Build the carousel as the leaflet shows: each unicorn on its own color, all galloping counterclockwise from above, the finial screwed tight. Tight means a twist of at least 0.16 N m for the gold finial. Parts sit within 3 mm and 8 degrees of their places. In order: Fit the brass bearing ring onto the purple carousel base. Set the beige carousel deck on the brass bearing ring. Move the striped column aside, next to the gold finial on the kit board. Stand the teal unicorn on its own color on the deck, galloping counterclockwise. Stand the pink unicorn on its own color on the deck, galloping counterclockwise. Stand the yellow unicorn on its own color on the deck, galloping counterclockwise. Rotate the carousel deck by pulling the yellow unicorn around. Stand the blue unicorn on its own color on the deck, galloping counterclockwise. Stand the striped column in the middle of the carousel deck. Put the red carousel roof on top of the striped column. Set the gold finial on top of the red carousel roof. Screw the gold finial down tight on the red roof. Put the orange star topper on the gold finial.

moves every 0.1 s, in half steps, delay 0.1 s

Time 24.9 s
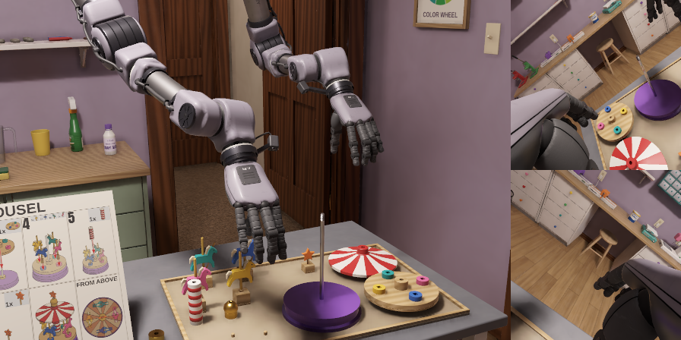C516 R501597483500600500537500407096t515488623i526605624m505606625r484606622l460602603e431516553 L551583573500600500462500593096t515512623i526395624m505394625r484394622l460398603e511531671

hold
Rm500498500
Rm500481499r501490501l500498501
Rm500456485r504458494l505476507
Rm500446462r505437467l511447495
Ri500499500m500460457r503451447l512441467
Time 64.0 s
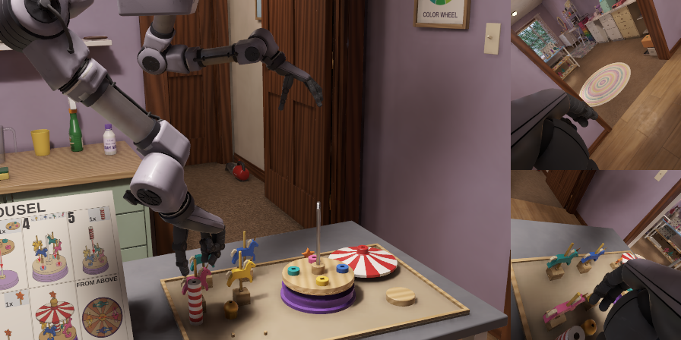C516 R469619508499600501561500579049t515515624i523578626m505579625r489540566l473537559e414501479 L535574690507600500400507494096t515512623i526395624m505394625r484394622l460398603e426535699

hold
hold
R500500500
R500504500t500502500i500497500m500498500
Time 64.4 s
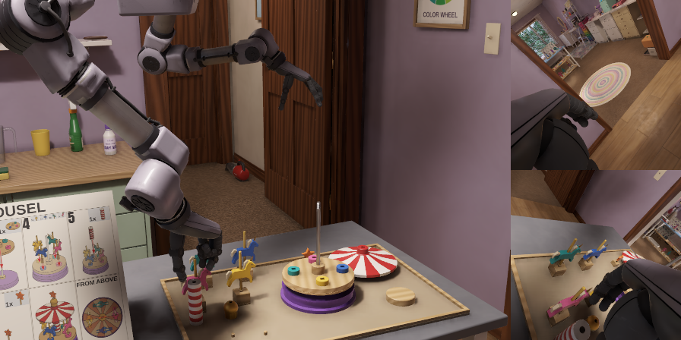C516 R468621507500600501562500579049t515515624i523578626m505579625r489540566l473537559e414502480 L535574690507600500400507494096t515512623i526395624m505394625r484394622l460398603e426535698

R500514500t500505500i499494500m500495500
R501526502m500495500
R501532502498500501500t500504500i499494500m500495500
R500528500t500504500i499494500m500495500
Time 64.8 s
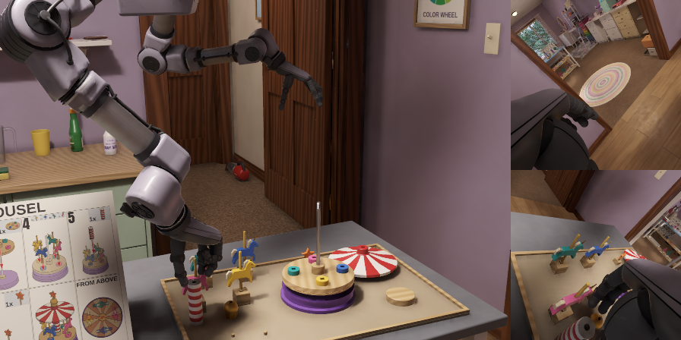C516 R468625507500600501562500579039t515519624i523573626m505574625r489540566l473537559e414506483 L535574690507600500400507494096t515512623i526395624m505394625r484394622l460398603e426535698

R500520500i499493500m500495500
R500512500t500504500i499493500m500495500
R500504500t500504500i499493499m500495500
Rt500504500i499493499m500495500
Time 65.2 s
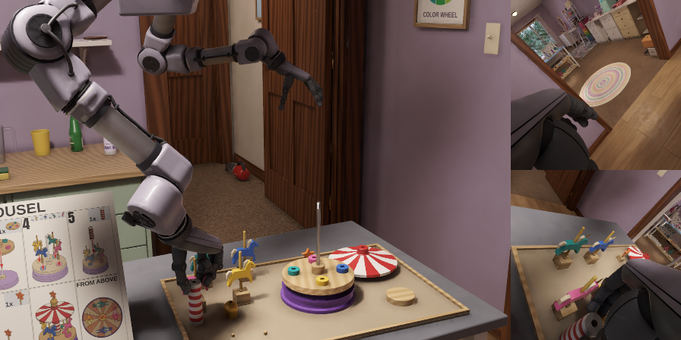C516 R468628507500600500562500579027t515523624i522564626m505568625r489540566l473537559e413511487 L535574690507600500400507494096t515512623i526395624m505394625r484394622l460398603e426535698

Rt500504500i499494500m500495500
Rt500499500i500500499m500495500
Ri500501500m500495500
Rm500495500
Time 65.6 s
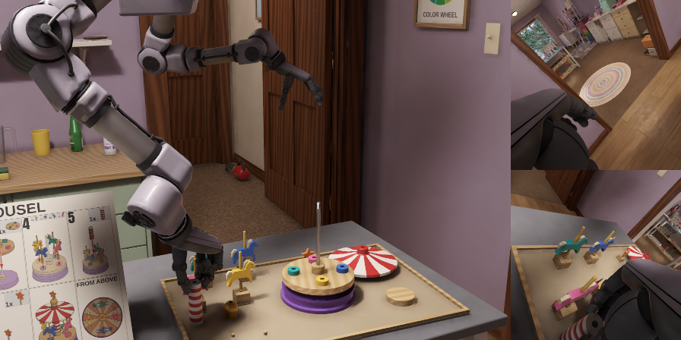C516 R468628507499600500562500579023t515524625i522561625m505561625r489540566l473537559e413511487 L535574690507600500400507494096t515512623i526395624m505394625r484394622l460398603e426535698

Rm500494500
Rt501508499i500497499m500498499
Rt501514497i500495498m500497497r500500497l500500498
Rt501515497i500494498m500497497
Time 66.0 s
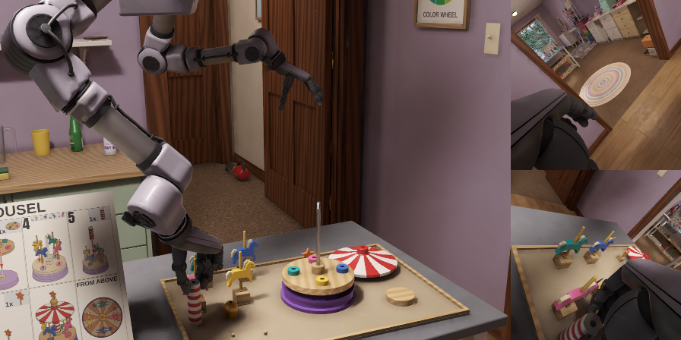C516 R468628507499600500562500579020t515525624i522561625m505558626r489540566l473537559e413511487 L535574690507600500400507494096t515512623i526395624m505394625r484394622l460398603e426535698

Rt501512497r500500497l500500497
Ri499492498m500495498r500500497
R500498500l500500498
R500488500r500500497l500500498
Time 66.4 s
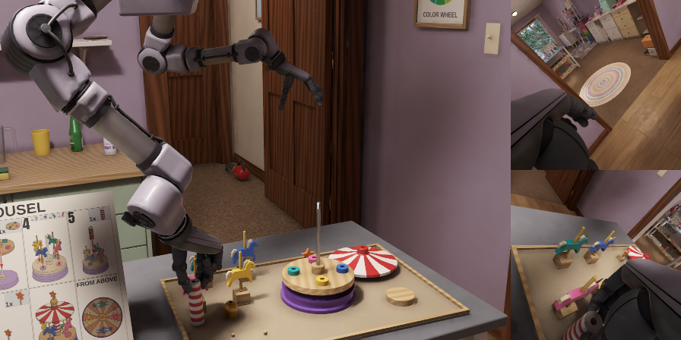C516 R468628507499600500562500579018t515527624i522561626m505559625r489540561l473537556e413511487 L535574690507600500400507494096t515512623i526395624m505394625r484394622l460398603e426535698

R502474499
R514462498500498500500t501512497r500501497l500501498
R532458499
R556462499503496501500r500501498l500501498
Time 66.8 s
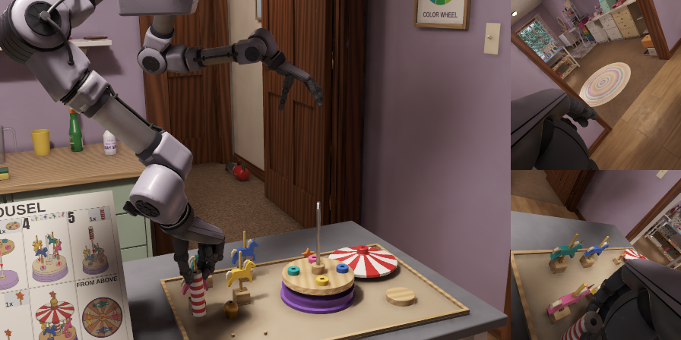C516 R470622507499600500561501579018t515526624i522561626m505559625r488541558l473538554e414506483 L535574690507600500400507494096t515512623i526395624m505394625r484394622l460398603e426535699

R576470499503496503500
R593486498502496504500
R597504501502494504500r500502499l500501499
R586524501t501513497m500495498
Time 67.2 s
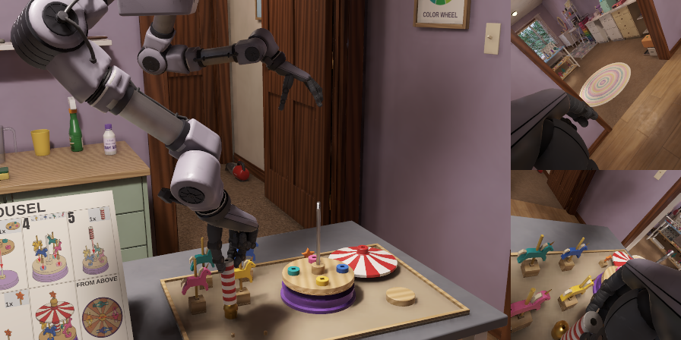C516 R487617506497600501558501581018t515526624i522561626m505559625r488541557l473539552e421507479 L535574690507600500400507494096t515512623i526395624m505394625r484394622l460398603e426535698

R571536502501496502500t501514497i499491497m500494498l500501499
R545540502t501516496i499490497m500493497l500501499
R522534501t502517496
R506520499
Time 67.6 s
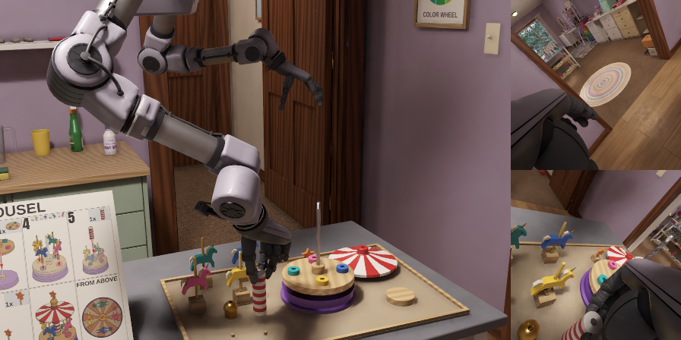C516 R500625507496600502556501583018t514527624i522561626m505559625r488543556l472540551e428523487 L535574690507600500400507494096t515512623i526395624m505394625r484394622l460398603e426535698

Rt502514497i499491497m500494498
R500500500t502512497i499492497m500495498
hold
R498502501
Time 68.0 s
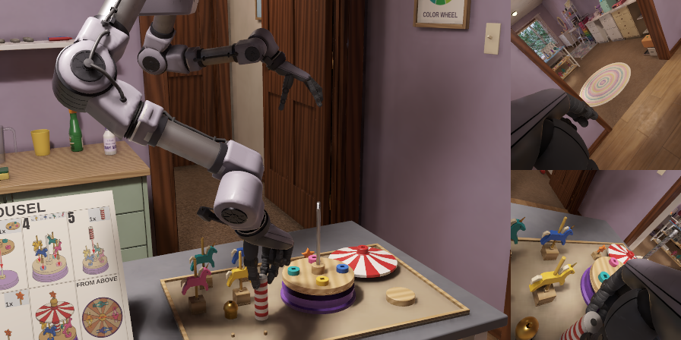C516 R500626507496600502556501583018t514527624i522561626m505559625r488543556l472540551e429526489 L535574690507600500400507494096t515512623i526395624m505394625r484394622l460398603e426535698

R498504501501500502500i499493498
R498508501503500503500
R500510500
R502508499
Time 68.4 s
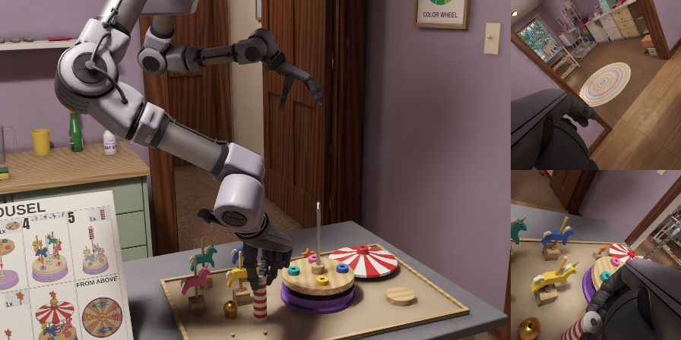C516 R500628507495600503556500583018t515527624i522561626m505559625r488543556l472540551e430527490 L535574690507600500400507494096t515512623i526395624m505394625r484394622l460398603e426535698

hold
R500502500
hold
hold
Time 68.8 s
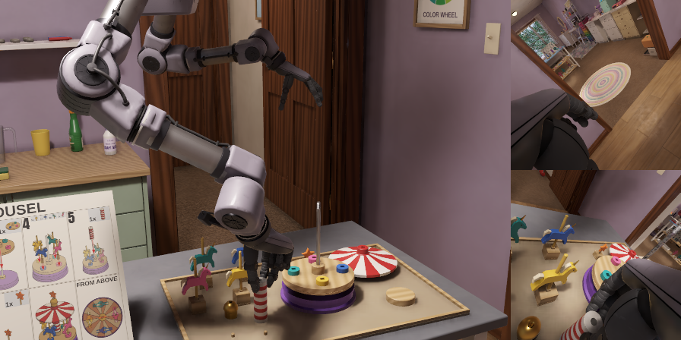C516 R500628507495600503556500583018t515527624i522561626m505558625r488543556l472540551e430528491 L535574690507600500400507494096t515512623i526395624m505394625r484394622l460398603e426535698

Rt501509498i499494498m500496499
R499504498t500503499i500498499m500499499
Rt500499500i500501500m500501500
hold
Ri500501500m500501500
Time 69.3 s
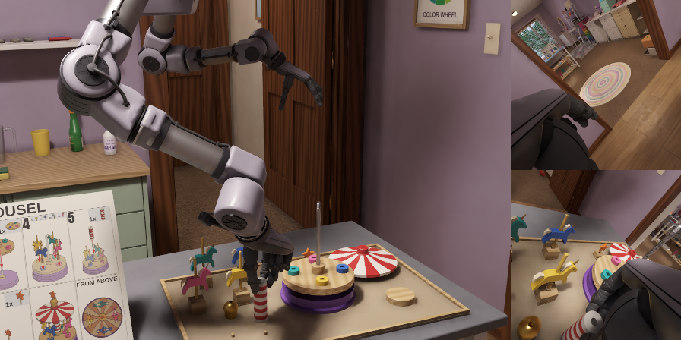C516 R500629507495600503556500583021t515525624i522562626m505559625r488543556l472540551e431528491 L535574690507600500400507494096t515512623i526395624m505394625r484394622l460398603e426535698

Rt500499500i500501500m500501500
Rt500497500i500503500m500503500
Rt500494500i501508500m500509500r500499503l500499502
Rt500492500i501511500m500513500r500498506l500499504
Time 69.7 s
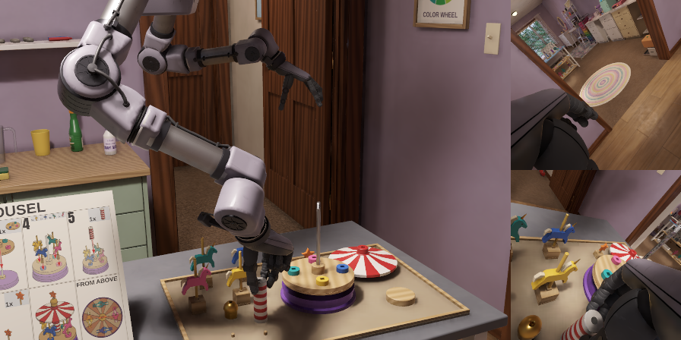C516 R500629507495600503556500583025t515523624i522565626m505562625r488543556l472540551e431528491 L535574690507600500400507494096t515512623i526395624m505394625r484394622l460398603e426535698

Rt500492500i501510500m500513500r500497507l500499504
Rt500496500r500498506l500499505
R500496500t500499500m500503500r500499504l500499504
R501488502t500502500l500499504
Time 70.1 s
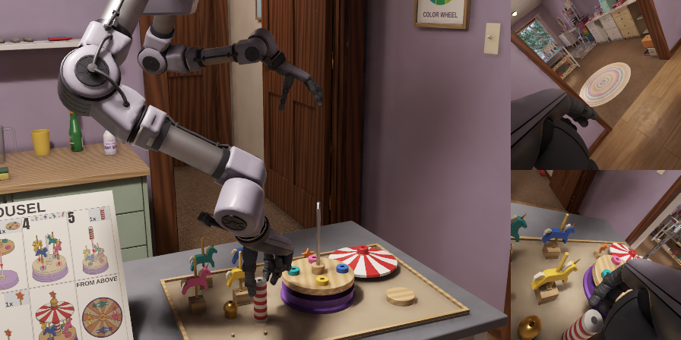C516 R500629507495600503556500583046t515515624i523576626m505576625r489540564l473539556e431528491 L535574690507600500400507494096t515512623i526395624m505394625r484394622l460398603e426535698

R500480500
R500472500r500500501
R499460503500496500500
R497450503500492500500
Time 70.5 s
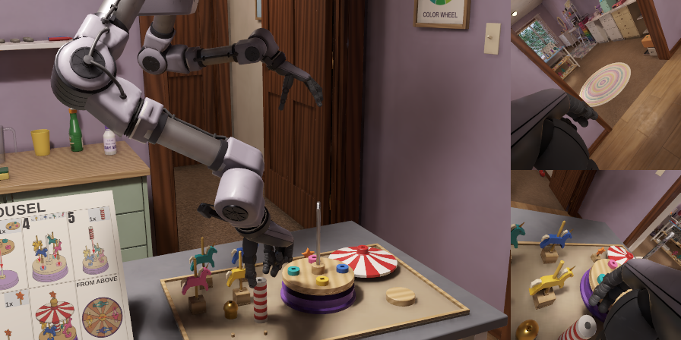C516 R500624507495600503556500583044t515517624i523577626m505576625r489540566l473538559e430525488 L535574690507600500400507494096t515512623i526395624m505394625r484394622l460398603e426535699

R489442514498484501500
R477444528497474499500
R467454543497468499500
R459466551499466498500
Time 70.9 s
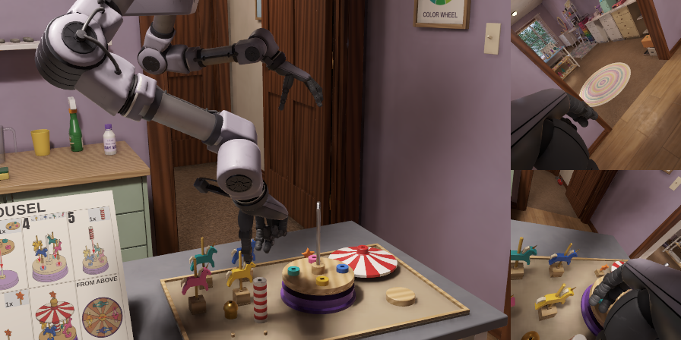C516 R497612511495600501543502590044t515517624i523577626m505576625r489540566l473538559e428515480 L535574690507600500400507494096t515512623i526395624m505394625r484394622l460398603e426535699

R454478555499466498500
R452488559497466499500
R452496560498466501500
R452502560498466501500
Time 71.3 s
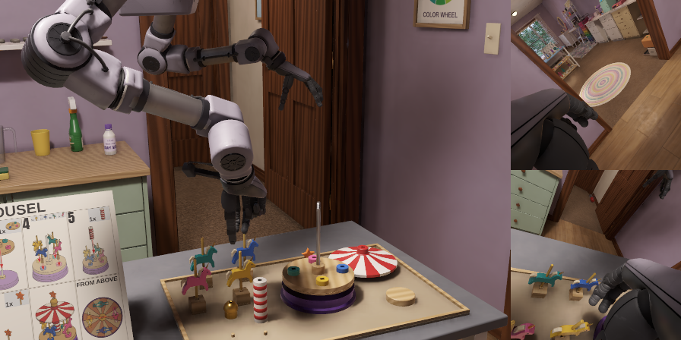C516 R487608523496600498519503598044t515517624i523577626m505576625r489540566l473538559e421515484 L535574690507600500400507494096t515512623i526395624m505394625r484394622l460398603e426535698

R455508557497466499500
R453514556499466498500
R453522556499466498500
R455528553497466499500
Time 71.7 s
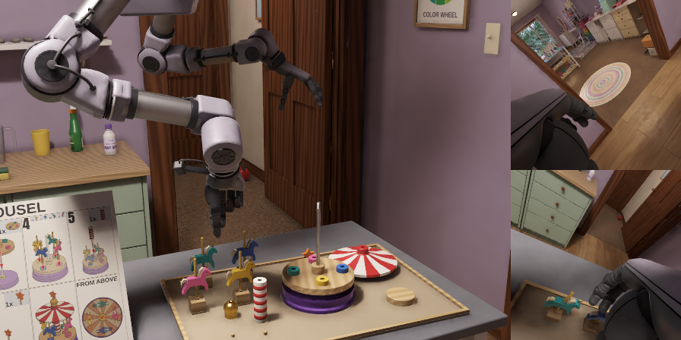C516 R477610535499600496494504600044t515517624i523577626m505576625r489540566l473538559e411525503 L535574690507600500400507494096t515512623i526395624m505394625r484394622l460398603e426535698

R460534548497468499500
R469540540499470498500
R480542524499476498500
R491538510498486501500
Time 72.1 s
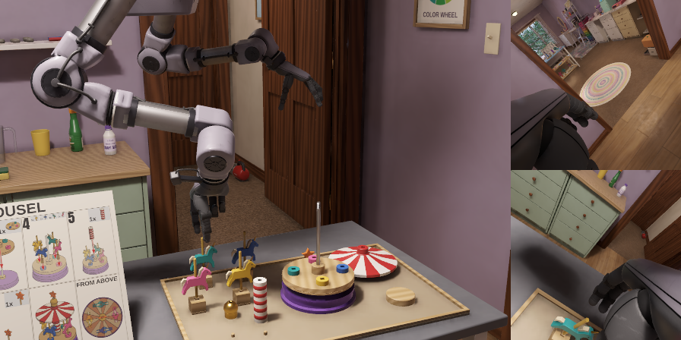C516 R469618545502600495471505596044t515517624i523577626m505576625r489540566l473538559e407532527 L535574690507600500400507494096t515512623i526395624m505394625r484394622l460398603e426535698

R496526502498492501500
hold
hold
hold
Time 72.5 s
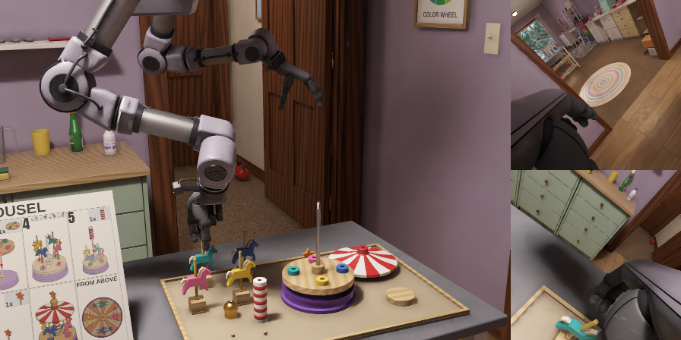C516 R468622545502600494466506594044t515517624i523577626m505576625r489540566l473538559e409535533 L535574690507600500400507494096t515512623i526395624m505394625r484394622l460398603e426535698

R500502500i500499500
R501516502500502500500t500504500i500495500m500496500
R503530501t500505500i499494500m500495500
R503536501t500505500i499494500m500495500
R500534500t500504500i499494500m500495500
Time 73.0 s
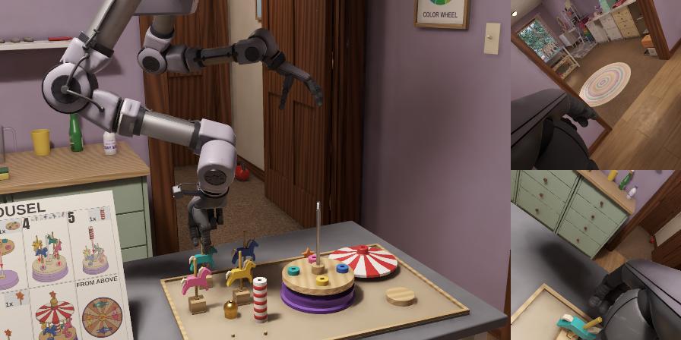C516 R469625545502600494467506594037t515520624i523572626m505573625r489540566l473538559e411536533 L535574690507600500400507494096t515512623i526395624m505394625r484394622l460398603e426535698

R498522501t500504500i499494500m500495500
R500512500t500504500i499494500m500495500
Rt500504500i499493500m500495500
Rt500505500i499493500m500495500
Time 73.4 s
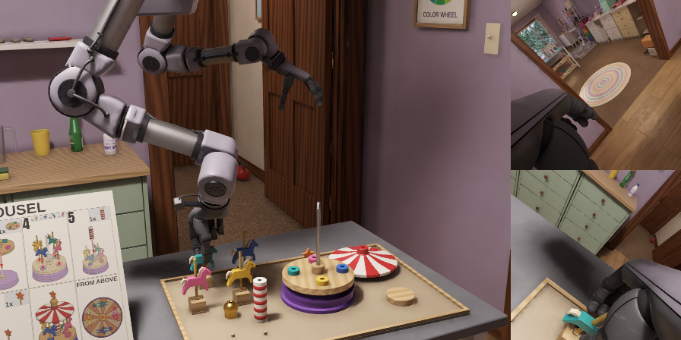C516 R469631545502600494467506594026t515525624i522565626m505567625r489540566l473538559e413538534 L535574690507600500400507494096t515512623i526395624m505394625r484394622l460398603e426535698

Rt500505500i499493499m500495500
Rt500505500i499493499m500495500
Rt500505500i499494500m500495500
Rt500505500i500500499m500495500
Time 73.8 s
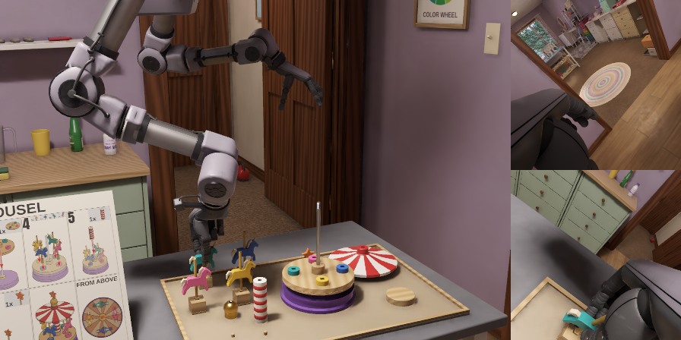C516 R469631545502600494467506594013t515531625i521557625m505560625r489540566l473538559e413538534 L535574690507600500400507494096t515512623i526395624m505394625r484394622l460398603e426535698

Rt500500499i500501499m500495500
Rm500495500
Rt501508498i500495499m500498499
Rt502518496i499491498m500495497r500501498l500500498
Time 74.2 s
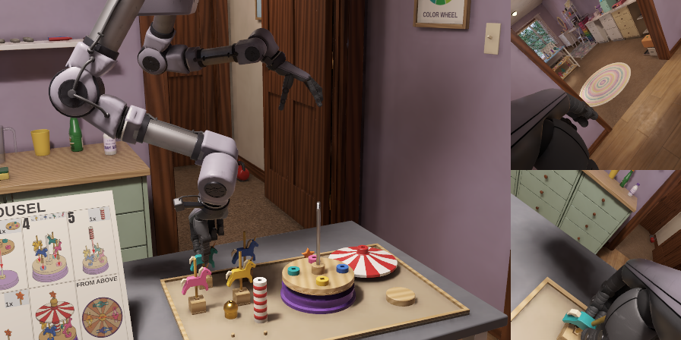C516 R469631545502600494467506594010t515531624i521557625m505556626r489540566l473538559e413538534 L535574690507600500400507494096t515512623i526395624m505394625r484394622l460398603e426535698

Rt503525492i499487496m500492494r500500497
Rt503524491i499487495m500490494r500500497l500500497
Ri499486494m500489494r500500497
Rr500500497l500500498
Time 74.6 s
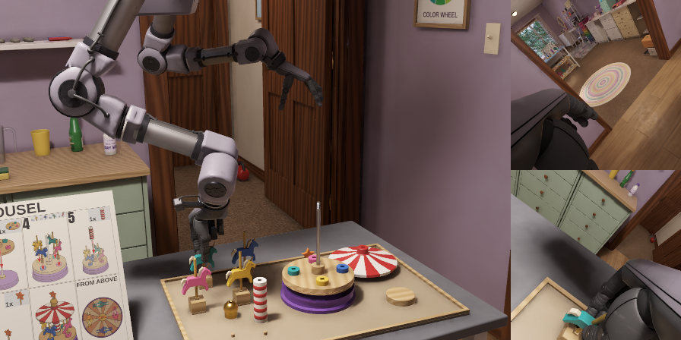C516 R469631545502600494467506594007t515534624i521556626m505556625r489540563l473538557e413538534 L535574690507600500400507494096t515512623i526395624m505394625r484394622l460398603e426535698

R500498500r500500497l500500498
R500486500
R500472500500502500500r500501497l500501498
R500460500500504500500
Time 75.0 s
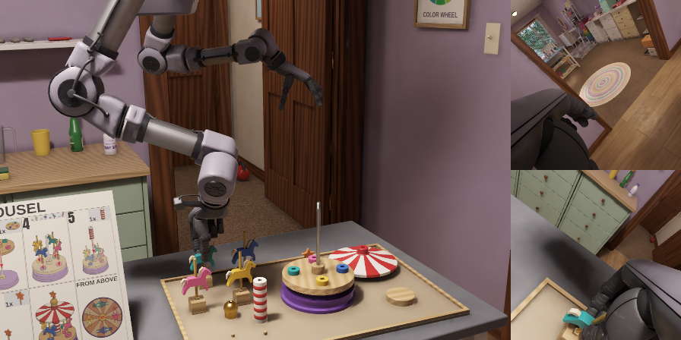C516 R469630545502600494467506594006t515534624i521556626m505556625r489540560l473538555e412538534 L535574690507600500400507494096t515512623i526395624m505394625r484394622l460398603e426535698

R504452498501506502500r500501498l500501498
R509454496503518503500
R516462493503528503500t502522492m500490495r500501499l500501498
R520466491504534505500
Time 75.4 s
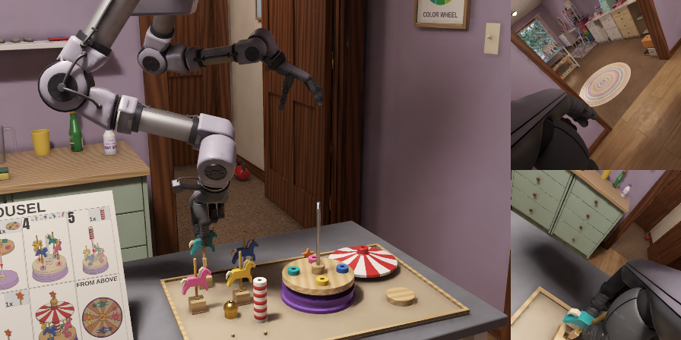C516 R470620545500600495473505596006t515535624i521556626m505556625r488541557l473539552e409534530 L535574690507600500400507494096t515512623i526395624m505394625r484394622l460398603e426535699

R526468491504538505500
R530468489504538505500
R530470489506538504500
R532474488505538502500
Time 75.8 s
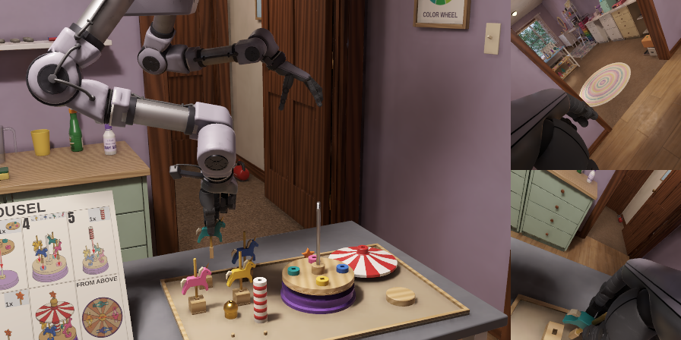C516 R475613543496600498500502600006t514534624i521556625m505556625r488542556l472540551e408530518 L535574690507600500400507494096t515512623i526395624m505394625r484394622l460398603e426535699

R535476485505538502500
R535478485505538502500
R537480484507538501500
R537482486507538501500
